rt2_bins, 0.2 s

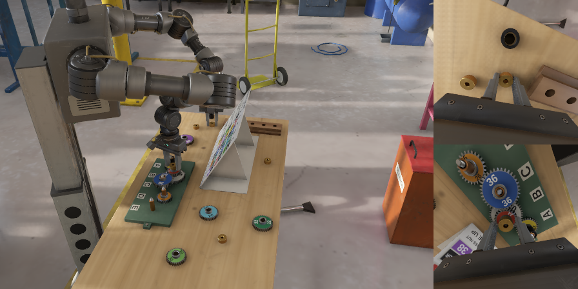R 287 -115 79, 0 0 -100, -70 71 0, 39. L 516 248 14, 0 -1 -100, 95 -30 0, 28. Base. Camera 204 -1325 988, 17 81 -56, 97 -22 -2

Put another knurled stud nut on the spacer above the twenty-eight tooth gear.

0 128 128 128 128 128 204 164 128 128 128 128 128 128 255 128 128 128
